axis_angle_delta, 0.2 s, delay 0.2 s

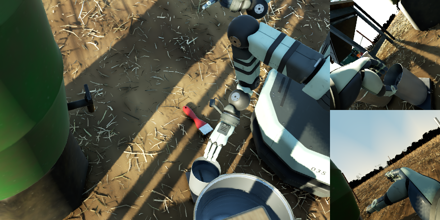R 544 24 530, 62 78 4, 75 -61 25, 81, tips 13 -10 103, 18 89 104, 3 90 105, -11 90 102. L 338 326 166, 3 37 -93, -8 -93 -37, 45, tips 12 -10 104, 18 -68 105, 4 -68 105, -10 -68 102. Camera 246 921 1194, 24 -54 -81, -90 -43 2

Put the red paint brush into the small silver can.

right position: 0.0 0.0 0.0; rotation: 0.09 -0.76 -0.64 0.1
left position: 0.6 -0.4 0.5; rotation: -0.43 0.13 -0.89 1.1; gripper: 4.5; thumb: 0.0 0.0 0.0; index: 0.0 0.0 0.0; middle: 0.0 -0.1 0.0; ring: 0.0 0.0 0.0
